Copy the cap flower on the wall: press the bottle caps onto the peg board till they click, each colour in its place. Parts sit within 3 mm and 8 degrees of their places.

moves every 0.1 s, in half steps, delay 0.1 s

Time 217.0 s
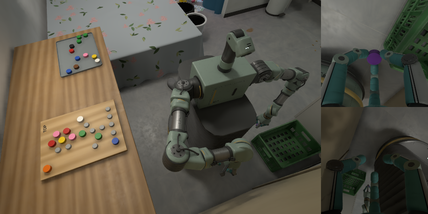C558 R576737310500600500467500594041t500471646i525514647m476514647e508664301 L695838413500600500594500467027t500521646i519489646m481489646e709715440

L536446425500548500500
L531450419500550500500
L529452417500550500500
L522452416500550500500
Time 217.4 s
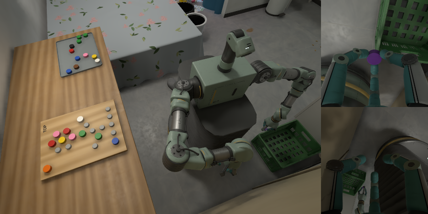C558 R576737310500600500467500594041t500471646i525514647m476514647e508664301 L701829401500600500582500443027t500521646i519489646m481489646e712710435

L518450414500548500500
L513446414500548500500
L506444415500548500500
L498440419500548500500
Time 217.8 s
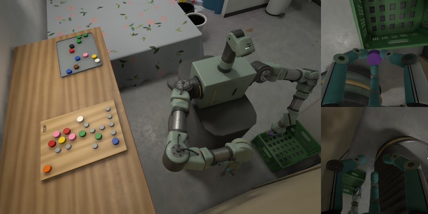C558 R576737310500600500467500594041t500471646i525514647m476514647e508664301 L704821387500600500563500423027t500521646i519489646m481489646e713708430

L493438422499550499500
L488434426499550499500
L484430427499550499500
L480428429500548500500
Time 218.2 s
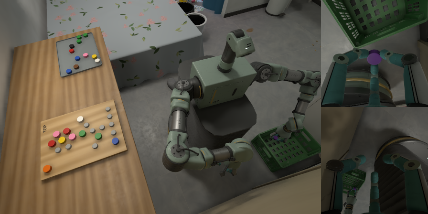C558 R576737310500600500467500594041t500471646i525514647m476514647e508664301 L702813375500600500543500410027t500521646i519489646m481489646e714707427

L475428433500548500500
L471428434500548500500
L469426438500548500500
L464424441500548500500
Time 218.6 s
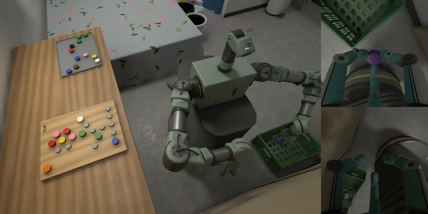C558 R576737310500600500467500594041t500471646i525514647m476514647e508664301 L698800363500600500513500401027t500521646i519489646m481489646e715705421

L462422445500548500500e504482461
L461420449500548500500
L459420453500548500500
L456418459500548500500
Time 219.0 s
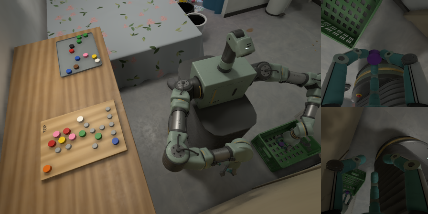C558 R576737310500600500467500594041t500471646i525514647m476514647e508664301 L692788354500600500486500401027t500521646i519489646m481489646e716701415

L453418462500548500500
L450416467500548500500
L449416471500548500500
L446416477500548500500
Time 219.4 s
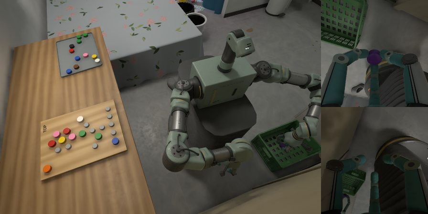C558 R576737310500600500467500594041t500471646i525514647m476514647e508664301 L684774348500600500459500409027t500521646i519489646m481489646e716698409

L445416483500548500500
L442416488500548500500
L441416490500548500500
L441416492500548500500
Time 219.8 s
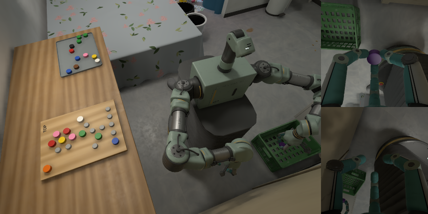C558 R576737310500600500467500594041t500471646i525514647m476514647e508664301 L675761346500600500436500423027t500521646i519489646m481489646e715694403

L441416492500548500500
L441418492501548499500
L441418492501548499500
L441418492500548500500
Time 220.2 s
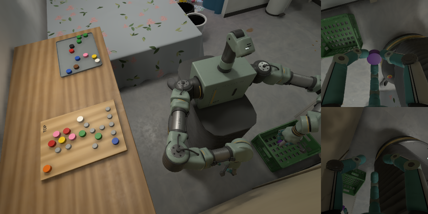C558 R576737310500600500467500594041t500471646i525514647m476514647e508664301 L666749344500600500420500440027t500521646i519489646m481489646e715690397

L444420493500546500500
L451430494500540500500
L461444496500532500500
L475464499500520500500
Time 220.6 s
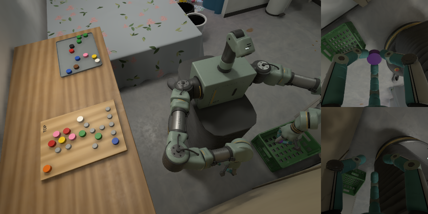C558 R576737310500600500467500594041t500471646i525514647m476514647e508664301 L657736343500600500407500464027t500521646i519489646m481489646e712682387

hold
hold
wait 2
R499496501 L500496500
R499490501e501494499 L500490500e499488499
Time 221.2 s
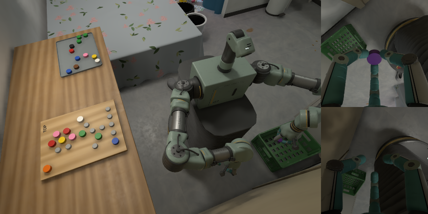C558 R576737310500600500467500594041t500471646i525514647m476514647e508664301 L656734343500600500405500469027t500521646i519489646m481489646e711681385

R499480501e503482500 L499480501e497478500
R499468501e501472499 L499468501500500500500e499466499
R499458501e501462499 L499458501e500460497
R499446501e501450499 L499446501e500448497
